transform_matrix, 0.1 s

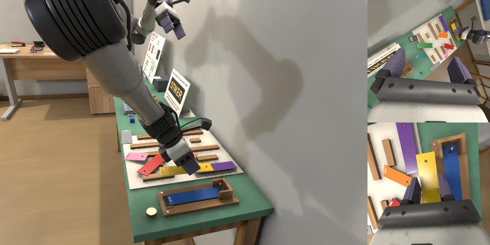R 297 -424 61, 56 -1 -83, -2 -100 0, 39. L 362 35 372, 29 -61 -74, -67 -68 30, 94. Base. Camera 84 -975 465, 29 86 -42, 95 -29 6
right matrix: 0.827 -0.020 0.563 0.297 -0.018 -1.000 -0.010 -0.424 0.563 -0.002 -0.827 0.061; gripper: 0.039
left matrix: 0.684 -0.671 0.287 0.362 -0.408 -0.677 -0.612 0.035 0.605 0.302 -0.737 0.372; gripper: 0.094
base: 0.000 0.000 0.000

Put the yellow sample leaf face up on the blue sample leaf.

right matrix: 0.826 -0.003 0.563 0.311 -0.004 -1.000 0.000 -0.470 0.563 -0.002 -0.826 0.058; gripper: 0.029
